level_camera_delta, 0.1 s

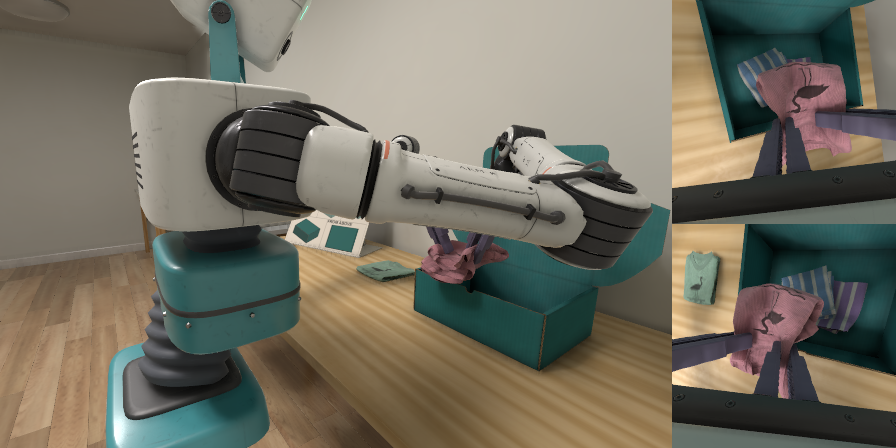R 300 219 725, -12 91 39, 53 39 -75, 11. L 260 219 788, 37 90 -22, 48 -39 -79, 6. Base. Camera 405, 0 20 98, 100 0 0

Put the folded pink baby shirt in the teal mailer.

R536504505501500498495 L536504506501500498498 B500500500
